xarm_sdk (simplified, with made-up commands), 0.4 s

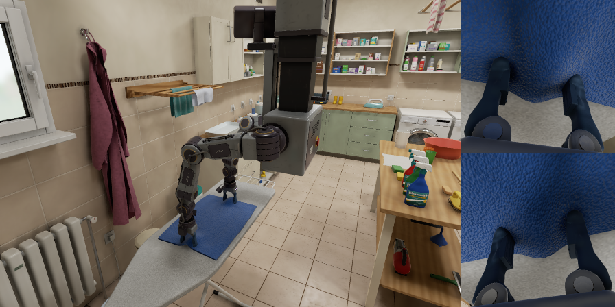R 368 -164 898, 0 0 -100, 100 -1 0, 49. L 369 237 898, 0 0 -100, -100 1 0, 50. Base. Camera -227 1008 1664, 42 -84 -35, -89 -45 -1
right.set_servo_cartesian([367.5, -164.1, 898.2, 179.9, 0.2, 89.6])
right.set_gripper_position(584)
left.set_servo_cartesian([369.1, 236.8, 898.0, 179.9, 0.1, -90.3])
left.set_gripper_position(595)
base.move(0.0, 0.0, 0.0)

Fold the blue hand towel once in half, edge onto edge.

right.set_servo_cartesian([366.2, -161.1, 897.4, 180.0, -0.1, 89.6])
right.set_gripper_position(368)
left.set_servo_cartesian([368.3, 233.5, 896.9, 179.9, 0.0, -90.4])
left.set_gripper_position(415)
base.move(0.0, 0.1, 0.0)
